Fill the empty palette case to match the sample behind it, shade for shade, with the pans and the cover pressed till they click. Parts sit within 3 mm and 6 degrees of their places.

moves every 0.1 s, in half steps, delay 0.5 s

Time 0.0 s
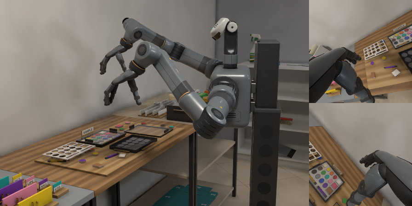C513 R445572750500600500402500520096t517487622i529606624m506607625r482607621e523555810 L463586646500600500598500480096t517513622i529394623m506393625r482393621e541596594

hold
B495500500
B482500500
B467500500
B458500500
B461500500
B473500500
B488500500
B499500505
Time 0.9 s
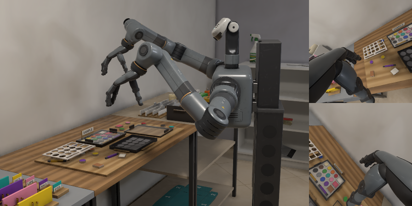C513 R448573749500600500402501520096t517487622i529606623m506607625r482607621e526555809 L467587646500600500598500480096t517513622i529394623m506393625r482393621e544595593

B502500513
B501500524
L507496496 B500500533
R504496495 B500500541
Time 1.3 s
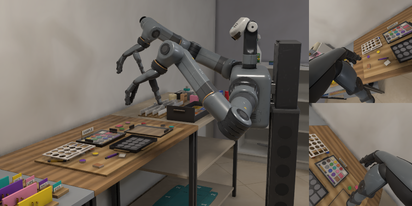C513 R466571745499600500402499520096t517487622i529606623m506607625r482607621e542555806 L484585642499600500598501480096t517513622i529394623m506393625r482393621e559596590

R499500496 B500500548
L499502498 B500500555
B500500561
B500500567
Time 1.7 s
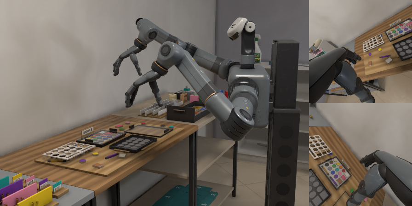C513 R462572739500600500401500515096t517487622i529606623m506607625r482607621e539555803 L485586637500600500599500484096t517513622i529394623m506393625r482393621e564595589

B500500572
R499500498 B500500576
B500500579
B500500580
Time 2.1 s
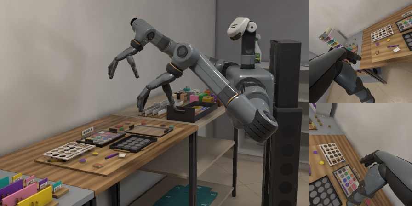C513 R459572715500600500400500500096t517487622i529606623m506607625r482607621e526555792 L498586618500600500600500500096t517513622i529394623m506393625r482393621e582596583

B500500581
B500500581
B500500580
B500500578
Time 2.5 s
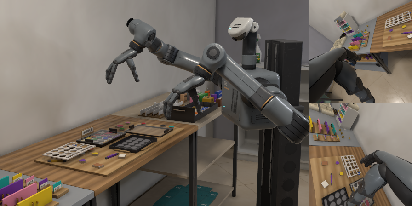C513 R462572682500600500402500478096t517487622i529606623m506607625r482607621e511555772 L521586595500600500598500522096t517513622i529394623m506393625r482393621e609596580

B500500575
B500500570
B500500564
B500500559
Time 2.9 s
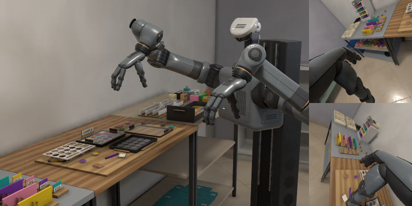C513 R473572646500600500411500455096t517487622i529606623m506607625r482607621e498554746 L552586577499600500589500545096t517513622i529394623m506393625r482393621e641596584

R499500503 B500500552
B500500545
L498500501 B500500536
B500500528
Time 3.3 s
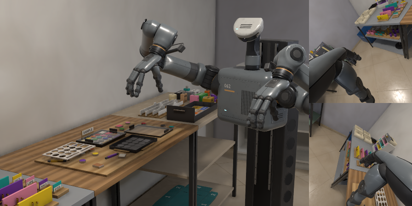C513 R489572620500600500422500438096t517487622i529606623m506607625r482607621e493554719 L580586568499600500579500562096t517513622i529394623m506393625r482393621e669596594

R497500502 B500500519
B500500511
R497500502 L496498501 B502500503
B510500500
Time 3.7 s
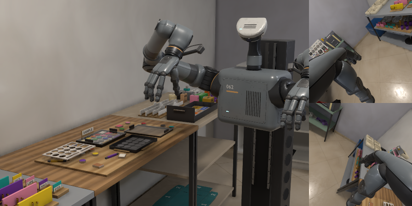C513 R507572600500600500434500425096t517487622i529606623m506607625r482607621e493554700 L605586565499600500566501575096t517513622i529394623m506393625r482393621e687596605

L497500499 B521500499
B533500499
B543500499
B552500499
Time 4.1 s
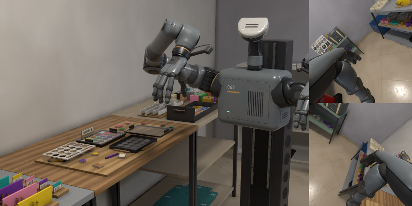C513 R512572595500600500438500422096t517487622i529606623m506607625r482607621e494555693 L613586565499600500562501578096t517513622i529394623m506393625r482393621e694596611

B558500499
B562500499
B564500499
B564500499
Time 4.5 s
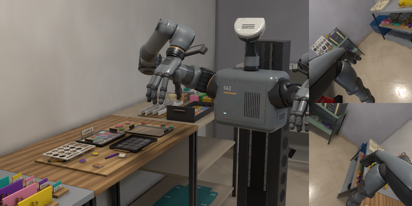C513 R505571587500600499438499422096t517487622i529606623m506607625r482607621e488555686 L606586557499600499563501578096t517513622i529394623m506393625r482393621e688596604

B562500500
B556500500
B549500500
B541500499
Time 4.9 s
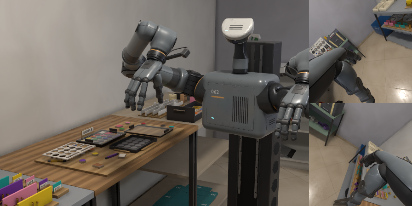C513 R488572567500600500438500422096t517487622i529606623m506607625r482607621e473555667 L589586536500600500563501578096t517513622i529394623m506393625r482393621e673595584

B530500500
B519500500
hold
B501500496
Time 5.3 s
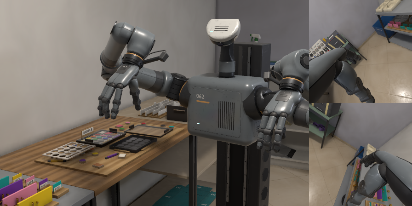C513 R471572546500600500437500422096t517487622i529606623m506607625r482607621e456555646 L572586515500600500563500578096t517513622i529394623m506393625r482393621e655595563

B500500490
B501500481
B501500473
R496502501 B502500466
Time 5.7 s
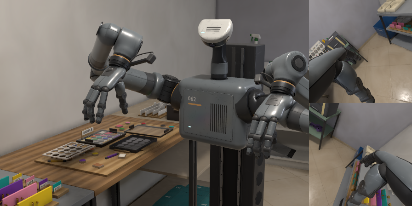C513 R464572537500600500437500422096t517487622i529606623m506607625r482607621e447555635 L564586506500600500563500578096t517513622i529394623m506393625r482393621e646595552

B502500460
R499498503 L499498503 B503500455
L498500501 B503500449
B503500443
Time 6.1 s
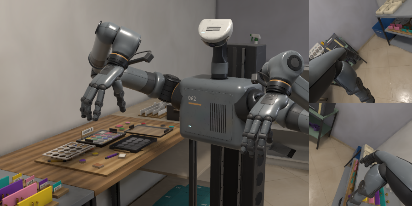C513 R460572541500600500435500424096t517487622i529606623m506607625r482607621e446555638 L559586506499600500566501575096t517513622i529394623m506393625r482393621e644595549

R498500501 B503500438
L499498503 B504500433
B504500429
R499500503 L498500501 B504500424
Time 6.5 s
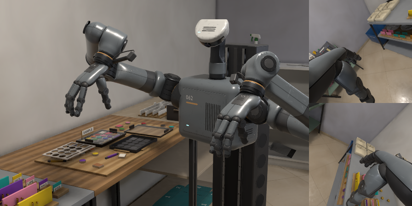C513 R446572555500600500425500433096t517487622i529606623m506607625r482607621e445555651 L540586508499600500575501566096t517513622i529394623m506393625r482393621e630595540

B504500421
B504500419
B505500418
B505500416
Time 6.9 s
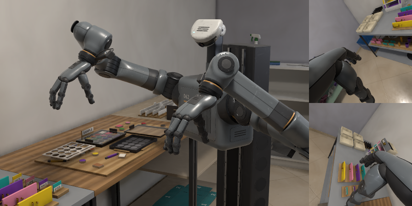C513 R428572578500600500414500449096t517487622i529606623m506607625r482607621e446555672 L511586514499600500586501551096t517513622i529394623m506393625r482393621e607595528

B505500415
B504500416
B504500417
B504500419
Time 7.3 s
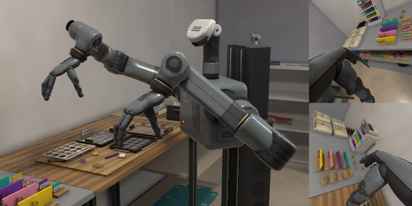C513 R413572611500600500404500471096t517487622i529606623m506607625r482607621e453555698 L478586529500600500596500529096t517513622i529394623m506393625r482393621e576595520

B505500421
B505500425
B504500428
B503500432
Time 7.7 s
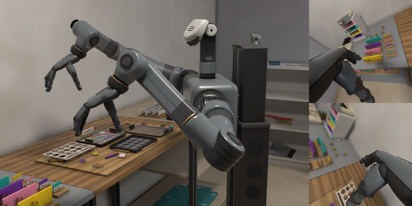C513 R407572649500600500400500496096t517487622i529606623m506607625r482607621e467555723 L449586553500600500600500504096t517513622i529394623m506393625r482393621e541595520

B503500437
B504500443
R499500498 B504500448
L499500498 B503500454
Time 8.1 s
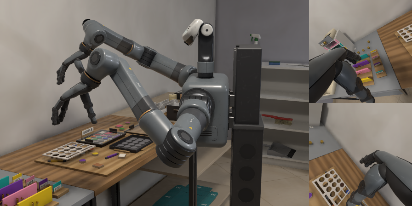C513 R409572684500600500402500520096t517487622i529606623m506607625r482607621e485555743 L427586581500600500598500480096t517513622i529394623m506393625r482393621e509595527

B502500461
B502500468
R501498497 B501500475
L501500497 B501500482
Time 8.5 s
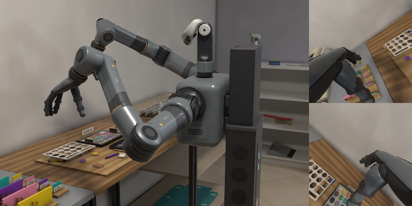C513 R417572712500600500407500538096t517487622i529606623m506607625r482607621e504555755 L416586607500600500593500462096t517513622i529394623m506393625r482393621e485595539

R498500497 L499500496 B501500490
L501500497
hold
hold
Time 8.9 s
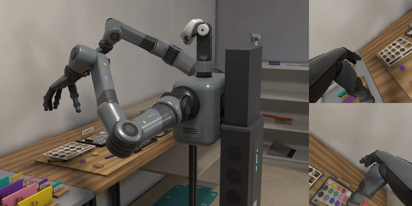C513 R424572727500600500412500548096t517487622i529606623m506607625r482607621e516555761 L411586623500600500588500452096t517513622i529394623m506393625r482393621e471595549

hold
hold
hold
R500492500e500492500 L500492500e500492500
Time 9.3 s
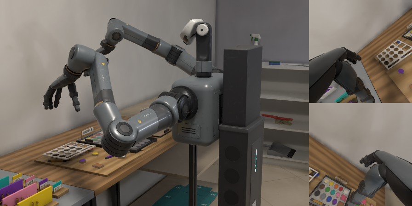C513 R426572731500600500414500550096t517487622i529606623m506607625r482607621e520555762 L410586627500600500586500449096t517513622i529394623m506393625r482393621e467595553

R500480500e500482500 L500480500e500480500
R502468499e500470500 L502468499e500470500
R502460499e500462500 L502460499e500462500
R500450500e499454498 L500450500e498454501
R500448500e499452498 L501448502e497450502
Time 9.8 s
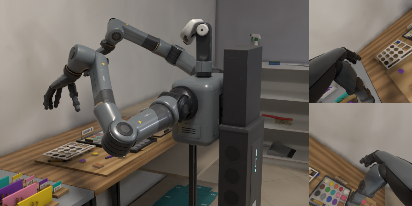C513 R426572731500600500414500550096t517487622i529606623m506607625r482607621e520555762 L410586627500600500586500449096t517513622i529394623m506393625r482393621e467596552

R500452500e500454500 L501452502e498452501
R501454502e500456500 L501454502e500452500
R501458502e501458502 L500458500e500456500
R501458502e501458502 L500458500e500458500
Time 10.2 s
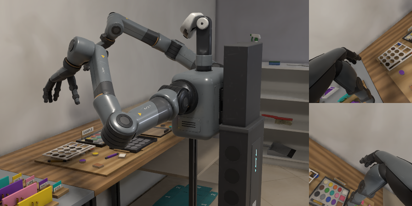C513 R426564730500600500414500550096t517487622i529606623m506607625r482607621e519548762 L410578626500600500586501449096t517513622i529394623m506393625r482393621e467589552

R500456500e500456500 L500456500e500456500
R500456500e500456500 L500456500e500456500
R500458500e500456500 L500456500e500456500
R500458500e500456500 L502458499e500458500
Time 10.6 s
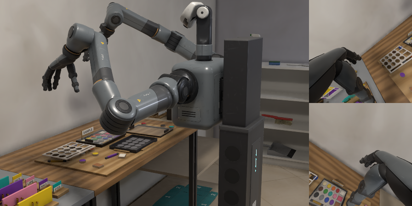C513 R426553730500600500414500550096t517487622i529606623m506607625r482607621e519538762 L410567627500600500586500449096t517513622i529394623m506393625r482393621e466578553

R500456500e500456500 L502458499e500458500
R500456500e500456500 L500456500e500458500
R502458499e500458500 L500458500e500458500
R502466499e501462502 L500466500e502464499
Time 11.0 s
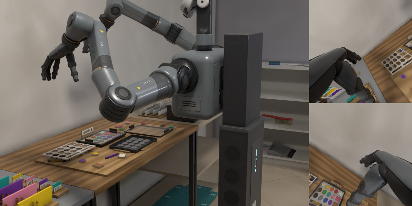C513 R426543731500600500414500550096t517487622i529606623m506607625r482607621e519528762 L410557627500600500586500449096t517513622i529394623m506393625r482393621e466569553

R500478500e502470503 L500478500e504474499
R500490500 L500490500e505488497
Le502496499
hold
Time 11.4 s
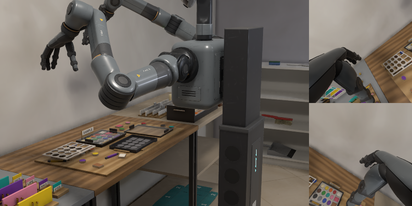C513 R426535731500600500414500550096t517487622i529606623m506607625r482607621e519518762 L410549627500600500586500449096t517513622i529394623m506393625r482393621e466559553

hold
R500498500
hold
Rm500496500
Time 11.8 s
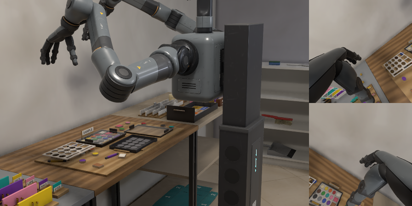C513 R426530730500600500414500550096t517487622i529606623m506607625r482607621e520512762 L410544627500600500586501449096t517513622i529394623m506393625r482393621e467553552

Rm500476498r501485501
Rm500450481r504457493
Ri500499500m500445457r505438466
Rm500465457r503451449
Rm500487473r501477458
Rm500497492
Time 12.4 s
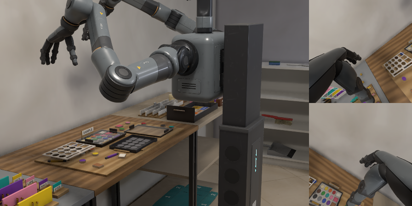C513 R426529730500600500414500550096t517487622i529606623m506606625r482607621e520512762 L410544627500600500586500449096t517513622i529394623m506393625r482393621e467553552

Rm500498495r500499493
Rr500501495
R499502498498500501500m500500497
R499506491492500503500
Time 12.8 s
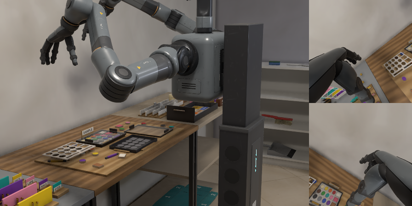C513 R426529730500600500414500550072t517487622i529605624m506547587r487544590e520512762 L410544627500600500586500449096t517513622i529394623m506393625r482393621e467553552

R496512479483500504500
R492518467474502505500e499516506
R490526453463502506500e501520509
R492526441451504506500e501532512
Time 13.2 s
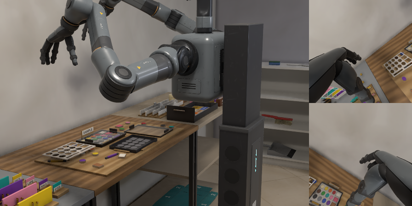C513 R426529730500600500414500550071t517487622i529605624m506544576r487539568e520512762 L410544627500600500586500449096t517513622i529394623m506393625r482393621e467553552

R492524431441506506500e503540515
R494518422430510504500e503546515
R497506420418516500500e507552517
R500492421405522494500e509560518
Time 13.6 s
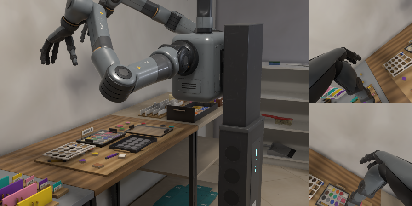C513 R425532725497599488414503551071t517487622i529605624m506544575r487540567e519515763 L410544627500600500586500449096t517513622i529394623m506393625r482393621e467553552

R501476430395526486500e515566519
R500462447385530479500e519568518
R497450473375534468500e523574516
R491442504367538457500e529578514
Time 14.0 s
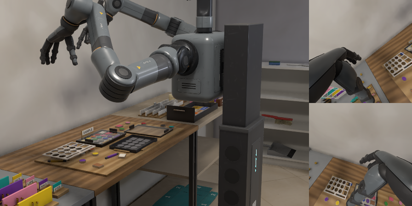C513 R423537709492585448416522549071t517487622i529605624m506544575r487540566e520523766 L410544627500600500586501449096t517513622i529394623m506393625r482393621e467553552

R482448541362540448500e534582511
R473462578355540438500e539582508
R468490610351538432500e544582504
R467526638344538426500e552582502
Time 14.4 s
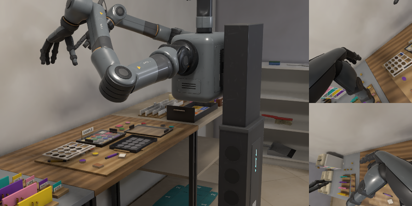C513 R422530692482526405428563531071t517487622i529605624m506544575r487540566e522536769 L410544627500600500586500449096t517513622i529394623m506393625r482393621e467553552

R470570653342536423500e555580497
R481614655341536421500
R497656646341538421500
R518690628342542423500
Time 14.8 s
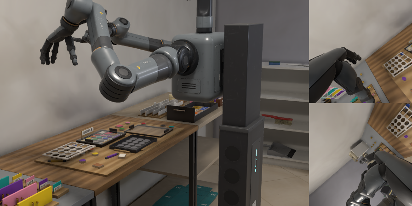C513 R417516700448448433460585465071t517487622i529605624m506544575r487540566e529552772 L410544627500600500586500449096t517513622i529394623m506393625r482393621e467553552

R544710601348544424500
R575720582354550427500
R604708580373558433500
R626668587404558444500
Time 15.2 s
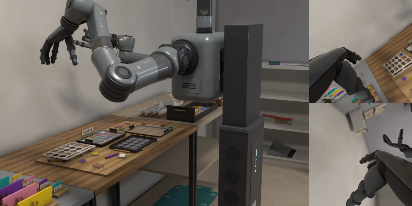C513 R409530735409463518475517405071t517487622i529605624m506544575r487540566e541568772 L410544627500600500586500449096t517513622i529394623m506393625r482393621e467553552

R635622597436556454500
R638588598457552461500
R634568588471546467500
R624552573476542471500
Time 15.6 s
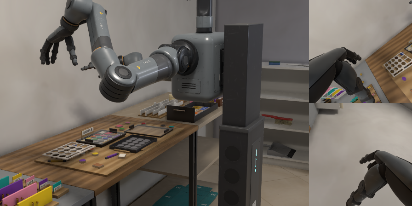C513 R419578760426556536434446448071t517487622i529605624m506544575r487540566e557582768 L410544627500600500586500449096t517513622i529394623m506393625r482393621e467553552

R614540558479538473500
R603530546484534477500e557466498
R591522535488528479500
R578516527489524481500
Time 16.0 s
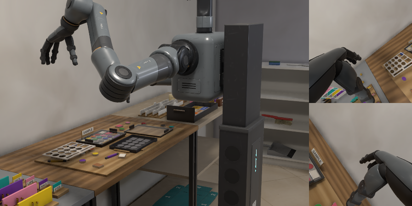C513 R444607776460590518409458505071t517487622i529605624m506544575r487540566e578583765 L410544627500600500586500449096t517513622i529394623m506393625r482393621e467553552

R561512519492520484500
R548508514494514487500
R533504509497510492500
R519502504499506496500e508486502
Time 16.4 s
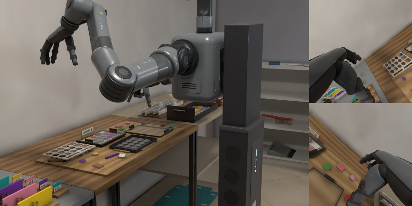C513 R474619791485599507411484542071t517487622i529605624m506544575r487540566e593577764 L410544627500600500586500449096t517513622i529394623m506393625r482393621e467553552

hold
R501500502499500498500
hold
R500500500
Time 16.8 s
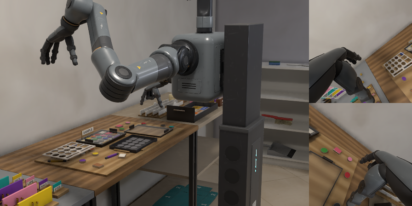C513 R489622796498600501417497555071t517487622i529605624m506544575r487540566e600572763 L410544627500600500586500449096t517513622i529394623m506393625r482393621e467553552

hold
hold
hold
Lm500513500r500505501
